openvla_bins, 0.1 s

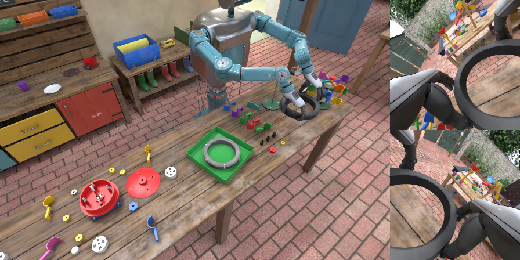R 498 -82 1095, 4 69 72, 69 51 -52, 75, tips 11 3 125, 22 95 125, 7 90 125. L 632 -187 1184, 5 69 72, -74 -46 49, 80, tips 15 1 124, 23 -95 125, 6 -94 125. Base. Camera 946, -4 -69 -72

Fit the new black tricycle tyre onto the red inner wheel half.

128 128 128 128 128 128 197 128 127 128 128 129 128 128 128 128 128 128 128 128 128 128 174 128 128 128 128 128 128 128 128 128 128 114 128
